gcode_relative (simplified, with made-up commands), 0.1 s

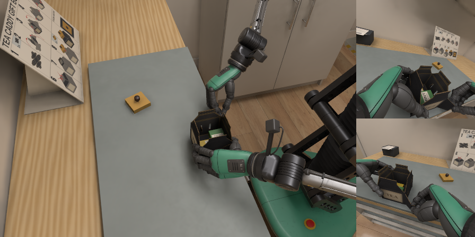R 454 -80 59, 3 50 -87, 100 -7 0, 0, tips 15 44 123, 21 54 125, 4 50 125, -12 48 122, -27 50 109. L 517 34 74, -1 -82 -57, -100 1 0, 91, tips 15 8 124, 21 -99 125, 5 -97 126, -12 -98 122, -28 -93 108. Base. Camera 712 455 742, -14 -62 -77, -97 25 -2

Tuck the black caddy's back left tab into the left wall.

T1 G91 G1 X-0.7 Y3.4 Z0.3 A0.2 B-0.2 C0.7 S0.1
T1 M100 (thumb) -0.7 -5.1 2.1
T1 M100 (index) 0.4 3.1 1.0
T1 M100 (middle) -0.2 1.8 0.2
T2 G91 G1 X0.0 Y0.0 Z0.0 A0.0 B0.0 C0.0 S76.6
